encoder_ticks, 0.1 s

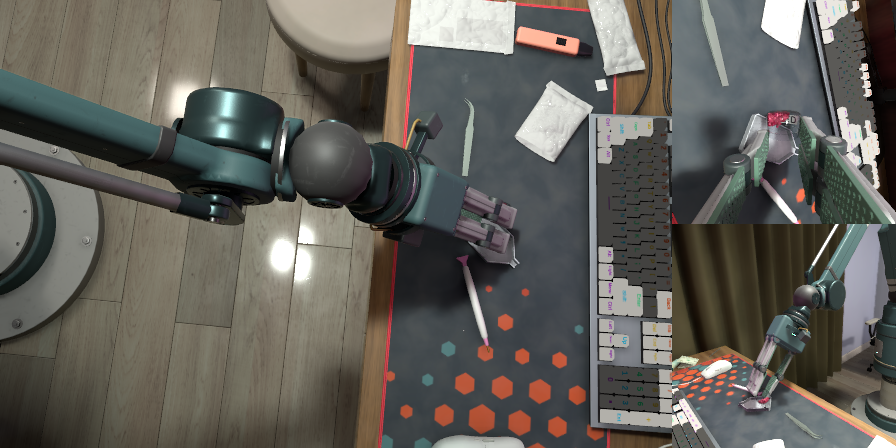R joints -46 39 136 2 48 103, 761 762 58, 44 49 -75, 68 35 64, 36. Torso joints 19. Camera 775 505 914, -15 12 -98, 61 79 0
1527,2492,3593,2071,2599,3217,36,19

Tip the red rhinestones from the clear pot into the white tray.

1553,2495,3607,2185,2585,3200,35,19
